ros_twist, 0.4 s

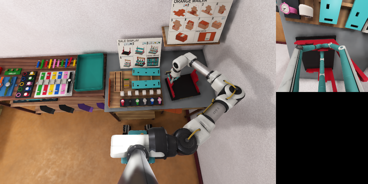R 535 -317 126, 2 -4 -100, 93 -36 3, 2, tips 0 -5 198, 5 2 199, -11 6 199. Base. Camera 36 -11 1155, 36 0 -93, -2 -100 -1

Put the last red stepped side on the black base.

twist: {linear: {x: 0.000, y: 0.002, z: -0.033}, angular: {x: 0.00, y: 0.00, z: 0.00}}
gripper: {position: 0.004}
thumb: {thumb_x: 0.000, thumb_y: 0.000, thumb_z: 0.000}
index: {index_x: 0.000, index_y: 0.000, index_z: 0.000}
middle: {middle_x: 0.000, middle_y: 0.000, middle_z: 0.000}
cmd_vel: {linear: {x: 0.000, y: 0.000}, angular: {z: 0.000}}
